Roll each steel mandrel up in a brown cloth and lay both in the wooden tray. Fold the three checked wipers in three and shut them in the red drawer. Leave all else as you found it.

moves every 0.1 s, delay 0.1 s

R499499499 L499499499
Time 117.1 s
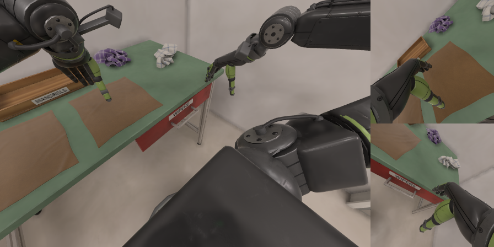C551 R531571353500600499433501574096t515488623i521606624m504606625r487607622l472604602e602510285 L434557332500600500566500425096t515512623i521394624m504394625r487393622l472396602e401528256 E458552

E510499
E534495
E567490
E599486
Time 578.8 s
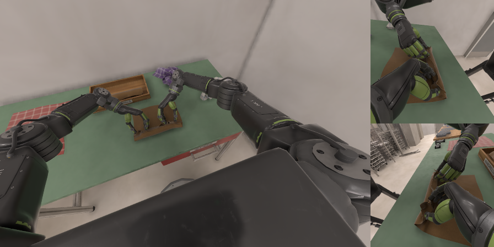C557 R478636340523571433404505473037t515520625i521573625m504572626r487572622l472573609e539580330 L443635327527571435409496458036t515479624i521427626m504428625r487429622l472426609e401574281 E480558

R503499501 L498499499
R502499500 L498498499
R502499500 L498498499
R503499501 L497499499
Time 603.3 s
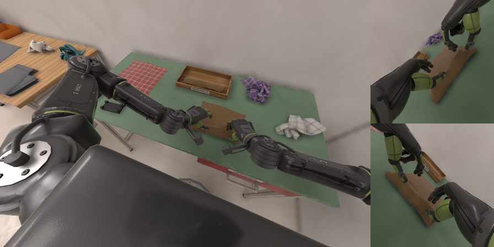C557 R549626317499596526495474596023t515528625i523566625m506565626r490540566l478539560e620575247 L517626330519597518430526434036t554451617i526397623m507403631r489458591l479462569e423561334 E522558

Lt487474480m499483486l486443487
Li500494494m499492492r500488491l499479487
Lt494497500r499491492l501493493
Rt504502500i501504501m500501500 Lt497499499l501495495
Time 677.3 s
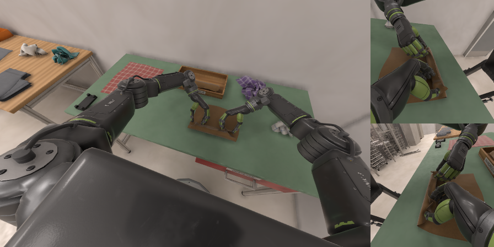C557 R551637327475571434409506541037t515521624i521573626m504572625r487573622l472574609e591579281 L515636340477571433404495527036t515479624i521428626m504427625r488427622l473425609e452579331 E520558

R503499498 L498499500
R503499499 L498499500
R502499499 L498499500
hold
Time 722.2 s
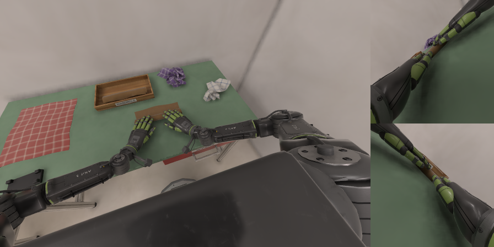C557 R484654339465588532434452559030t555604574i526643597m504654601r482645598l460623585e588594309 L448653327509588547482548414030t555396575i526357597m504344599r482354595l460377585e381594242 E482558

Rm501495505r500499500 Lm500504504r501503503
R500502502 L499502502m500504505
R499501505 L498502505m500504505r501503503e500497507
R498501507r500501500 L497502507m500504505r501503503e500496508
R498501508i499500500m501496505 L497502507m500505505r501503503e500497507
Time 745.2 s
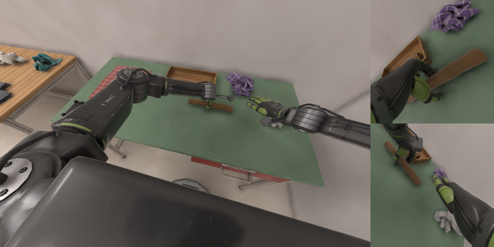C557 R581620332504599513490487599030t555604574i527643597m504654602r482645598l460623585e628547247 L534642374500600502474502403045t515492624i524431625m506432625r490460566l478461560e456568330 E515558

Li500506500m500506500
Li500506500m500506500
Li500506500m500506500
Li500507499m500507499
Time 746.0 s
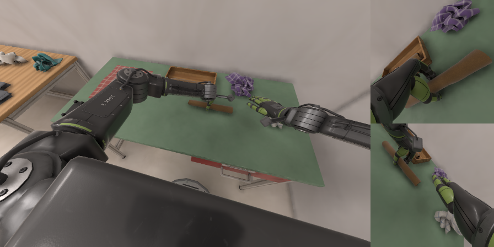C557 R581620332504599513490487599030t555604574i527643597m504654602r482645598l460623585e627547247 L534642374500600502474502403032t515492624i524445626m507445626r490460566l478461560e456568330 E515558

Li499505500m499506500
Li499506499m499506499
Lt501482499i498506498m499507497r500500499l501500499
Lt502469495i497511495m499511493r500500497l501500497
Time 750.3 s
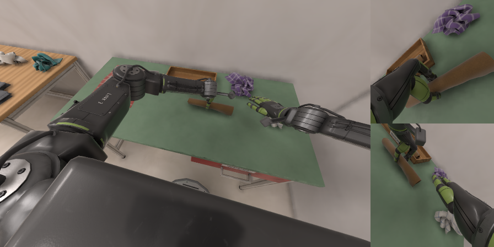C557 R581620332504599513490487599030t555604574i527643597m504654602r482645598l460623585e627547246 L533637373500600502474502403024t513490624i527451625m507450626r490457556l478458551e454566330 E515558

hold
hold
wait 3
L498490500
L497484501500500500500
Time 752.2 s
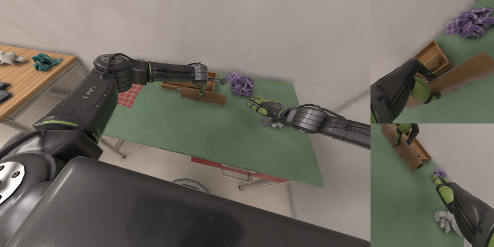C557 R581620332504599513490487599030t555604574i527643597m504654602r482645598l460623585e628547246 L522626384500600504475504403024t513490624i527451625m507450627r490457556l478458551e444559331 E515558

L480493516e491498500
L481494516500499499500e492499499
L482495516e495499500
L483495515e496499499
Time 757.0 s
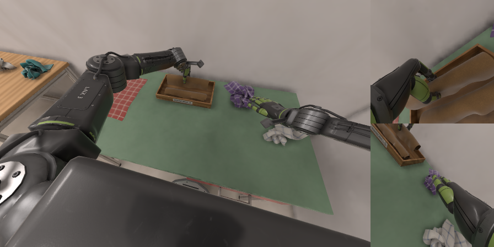C557 R581620331504599513490487599030t555604574i527643597m504654602r482645598l460623585e628547245 L501624411501600507476508403024t513490624i527451625m507450627r490457556l478458551e440559331 E515558

hold
hold
L499495498
hold
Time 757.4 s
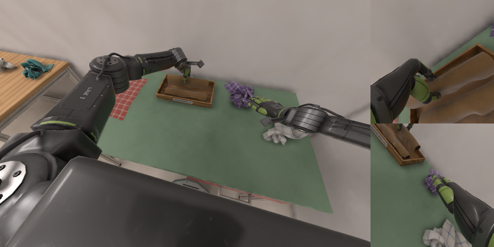C558 R581621332504599513490488599030t555604574i527643597m504654602r482645598l460623585e627547245 L502625412501600507476507403024t513490624i527451625m507450627r490457556l478458551e441560330 E515558

hold
hold
hold
L500498499
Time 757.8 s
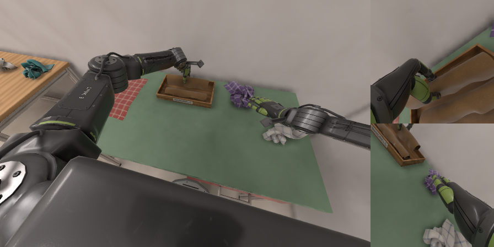C557 R581620332504599513490487599030t555604574i527643597m504654602r482645598l460623585e628547246 L501624412501600507476507403024t513490624i527451625m507450627r490457556l478458551e441560331 E515558

hold
hold
hold
hold
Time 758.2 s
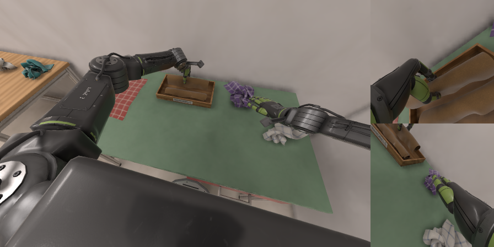C557 R581620332504599513490488599030t555604574i527643597m504654602r482645598l460623585e628547245 L501625412501600507476507403024t513490624i527451625m507450627r490457556l478458551e441560331 E515558

R499499499
hold
L500495500500500500500
L500494504501500500500
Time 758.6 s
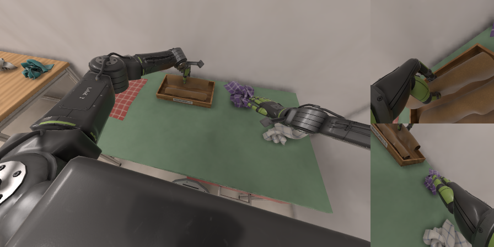C557 R581620332504599513490487599030t555604574i527643597m504654602r482645598l460623585e628547246 L501625412501600507476507403024t513490624i527451625m507450627r490457556l478458551e441560331 E515558

L501494506503500499500
L500495507503500499500
L501496507503500499500
L500496507503500499500
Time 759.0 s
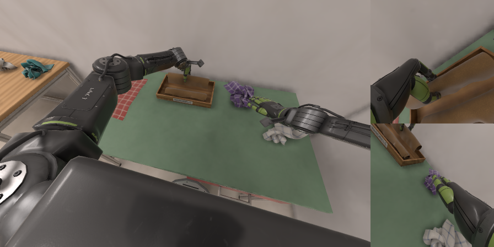C557 R581620332504599513490487599030t555604574i527643597m504654602r482645598l460623585e628547246 L502624416502599511476511404024t513490624i527451625m507450627r490457556l478458551e443561331 E515558

L501496506504500499500
L500496506504500499500
L501497505504500499500
L500497504504500499500
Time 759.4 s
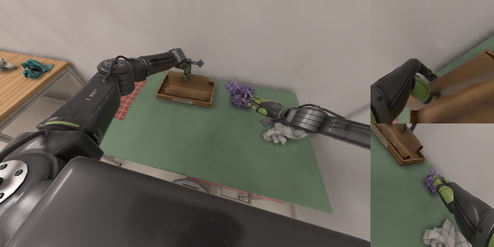C557 R581620332504599513490487599030t555604574i527643597m504654602r482645598l460623585e628547246 L503624420504599516476517404024t513490624i527451625m507450627r490457556l478458551e446562331 E515558

L500496502505500499500
L499496500505500499500
L499499498503500499500
L498502498
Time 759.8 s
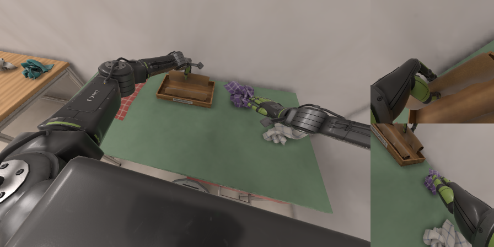C557 R581620332504599513490487599030t555604574i527643597m504654602r482645598l460623585e628547246 L503624422506597523476524406024t513490624i527451625m507450627r490457556l478458551e446563331 E515558

L499504498
L499506498
L499506496499500500500
L499505495498500500500
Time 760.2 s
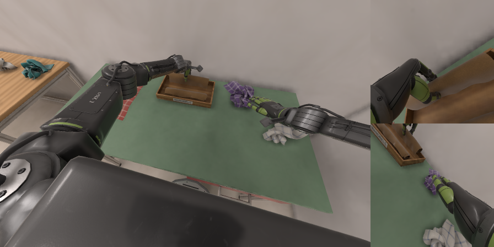C557 R581620332504599513490487599030t555604574i527643597m504654602r482645598l460623585e628547246 L503628422506597523477524406024t513490624i527451625m507450627r490457556l478458551e447566330 E515558

L498503494497500501500t505457490
L497503492496500501500
L497502491496500501500
L497502490496500501500
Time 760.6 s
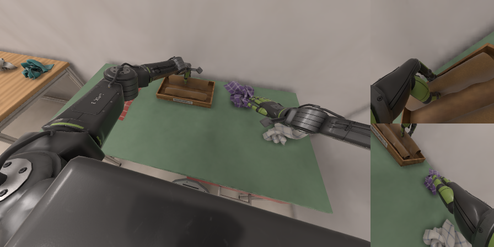C557 R581620332504599513490487599030t555604574i527643597m504654602r482645598l460623585e628547246 L503632420505598519476520405024t513490624i527451625m507450627r490457556l478458551e447567330 E515558

L497501491496500501500
L498501492496500501500
L498501493496499501500
L498501493496500501500
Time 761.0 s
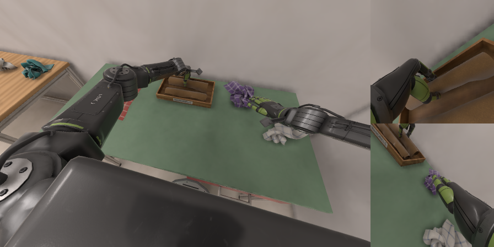C557 R581620332504599513490487599030t555604574i527643597m504654602r482645598l460623585e628547246 L502634418504599514476515404024t513490624i527451625m507450627r490457556l478458551e447568330 E515558

L498501493496500501500
L498501493496500501500
L498500494496500501500
L498500495496500501500
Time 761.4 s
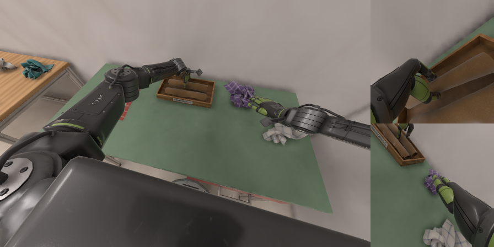C557 R581620332504599513490487599030t555604574i527643597m504654602r482645598l460623585e628547246 L502637415502600509476509403024t513490624i527451625m507450627r490457556l478458551e448568330 E515558

L499499495
hold
hold
hold
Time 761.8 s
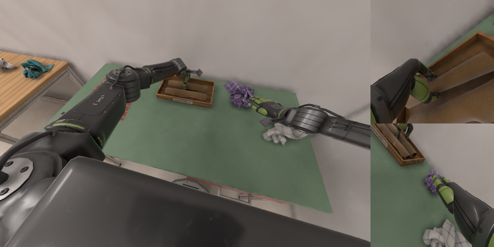C557 R581620332504599513490487599030t555604574i527643597m504654602r482645598l460623585e628547246 L502638414501600505476505403024t513490624i527451625m507450627r490457556l478458551e448569329 E515558

hold
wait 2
L499495497
hold
hold
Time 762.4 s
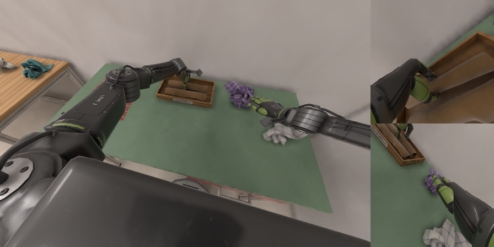C557 R581620332504599513490487599030t555604574i527643597m504654602r482645598l460623585e628547246 L501638414501600505476506403024t513490624i527451625m507450627r490457556l478458551e448569329 E515558

hold
L499496497499500500500
L499497497
L499498497498500500500
L499498497
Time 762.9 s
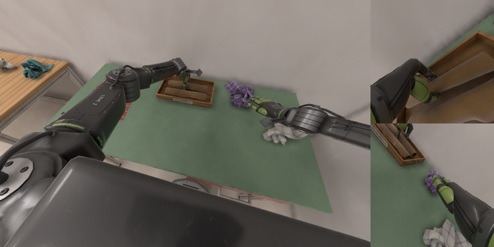C557 R581620332504599513490487599030t555604574i527643597m504654602r482645598l460623585e628547246 L501638414501600505476505403024t513490624i527451625m507450627r490457556l478458551e448569329 E515558

hold
hold
hold
L499497498
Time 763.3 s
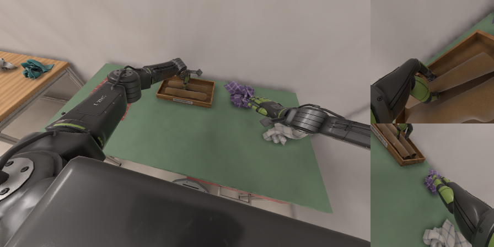C557 R581620332504599513490487599030t555604574i527643597m504654602r482645598l460623585e628547246 L501639414501600503476504403024t513490624i527451625m507450627r490457556l478458551e449569329 E515558

L499498498
L499498498
L499498499
hold
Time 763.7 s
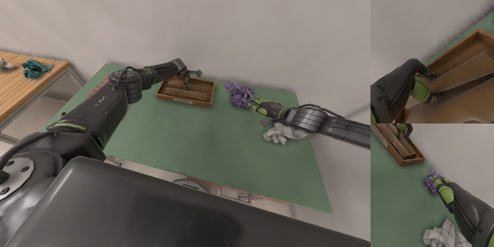C557 R581620332504599513490487599030t555604574i527643597m504654602r482645598l460623585e628547246 L501639414501600503476504403024t513490624i527451625m507450626r490457556l478458551e450570329 E515558

hold
hold
L498499497500500500500t504460492i493512495m497514492l500500501
L498499496t503473497i497500499m499498497r500501504l500500503
L498499495t502490500i500479501m501482500l501502507
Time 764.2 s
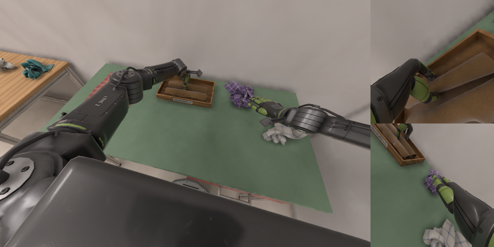C557 R581620332504599513490487599030t555604574i527643597m504654602r482645598l460623585e628547246 L502640414501600504476504403024t513490624i525450626m508450627r490457556l478458551e450570329 E515558

L498499496t502498500i501472500m499475500r500502508l501502505
L498498497501500500500i501476497m498479498
L498499496i498485497m498485498r500501505l500500502e499497501
Li499496499m499492499
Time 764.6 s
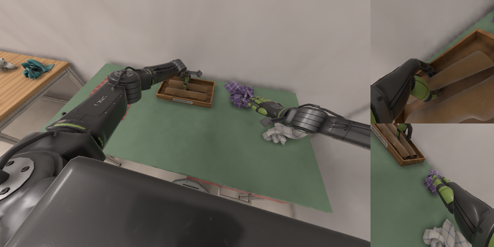C557 R581620332504599513490487599030t555604574i527643597m504654602r482645598l460623585e628547246 L501639414501600504476504403045t515485625i525424626m507426626r490460564l479460557e449570330 E515558

L498499497m500493501l500500502
L498499497m500493501
L498499497
Lm500495500
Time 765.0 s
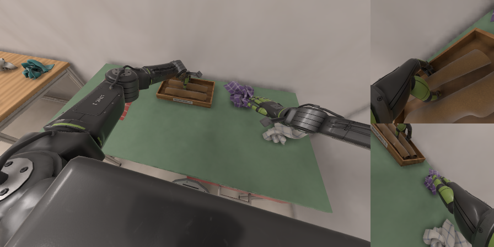C557 R581620332504599513490487599030t555604574i527643597m504654602r482645598l460623585e628547247 L501640413501600505476505403052t515487625i524419625m506420625r490460566l478460559e447569330 E515558

L498498497
L498498497m500497500
L498499497
L499499496m501500500
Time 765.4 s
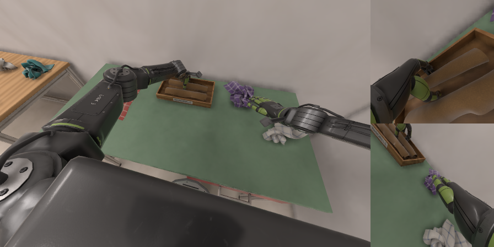C557 R581620332504599513490487599030t555604574i527643597m504654602r482645598l460623585e628547246 L501639412501600505476505403053t515487625i524420625m506417625r490460566l478460559e446568330 E515558

L498499496501500499500m500502500
Lm500503500
L499499497
L499499497
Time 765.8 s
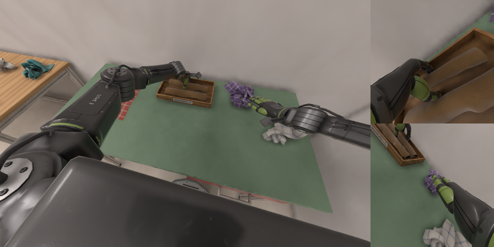C557 R581620332504599513490487599030t555604574i527643597m504654602r482645598l460623585e628547246 L501639411502600505476506403053t515487625i524419625m506418625r490460566l478460559e444568330 E515558

Lm500501500
Lm500502500
hold
Lt499501500i500501501
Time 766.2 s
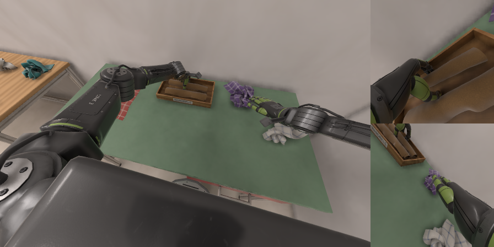C557 R581620332504599513490487599030t555604574i527643597m504654602r482645598l460623585e628547246 L501639411502600505476506403052t515486625i524419625m506419625r490460566l478460559e444568330 E515558

Li500501500
hold
hold
hold
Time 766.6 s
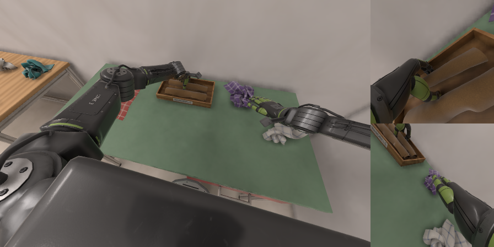C557 R581620332504599513490487599030t555604574i527643597m504654602r482645598l460623585e628547246 L501639411502600505476506403052t515487625i524420625m506419625r490460566l478460559e444568330 E515558

Lt500500499
hold
L499500499m500502500
hold
hold
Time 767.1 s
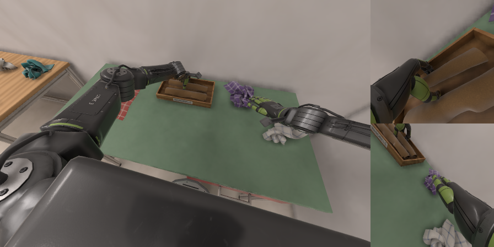C557 R581620332504599513490487599030t555604574i527643597m504654602r482645598l460623585e628547246 L501640411502600505476506403051t515486624i524420625m506420625r490460566l478460559e444568330 E515558

Lt500501501m500501500
L498498498
L498495498
L499491498
L499487499
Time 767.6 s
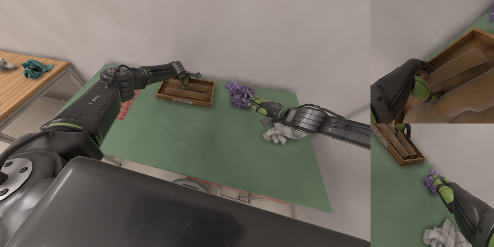C557 R581620332504599513490487599030t555604574i527643597m504654602r482645598l460623585e628547246 L501639411502600505476505403052t515487624i524420625m506420625r490460566l478460559e444568330 E515558

L499486499t500499500
L499486498m500500499
L499485498m500499500
L499484498
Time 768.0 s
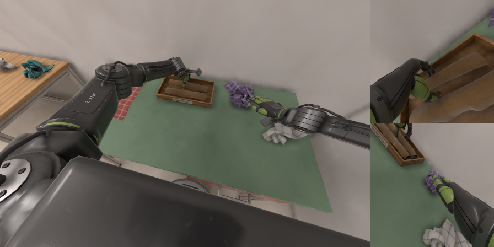C557 R581620332504599513490487599030t555604574i527643597m504654602r482645598l460623585e628547246 L501634411502600505476506403051t515487625i524420625m506421625r490460566l478460559e442565331 E515558

L498485497501500500500
L497486495
L496486494501500500500
L496487493501500499500e491491500
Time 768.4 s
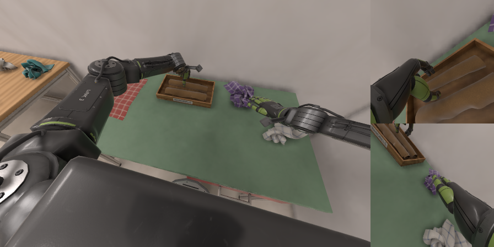C557 R581620332504599513490487599030t555604574i527643597m504654602r482645598l460623585e628547246 L500628410502600506476507403052t515487625i524420625m506420625r490460566l478460559e439562331 E515558

L496488493501500499500
L496489493501500500500
L496492494501500500500
L497495496
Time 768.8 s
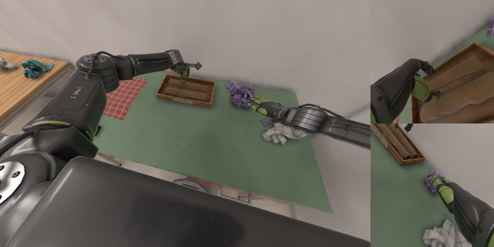C557 R581620332504599513490487599030t555604574i527643597m504654602r482645598l460623585e628547246 L499623408502600508476509403052t515487625i524420625m506420625r490460566l478460559e434558331 E515558

hold
hold
hold
hold
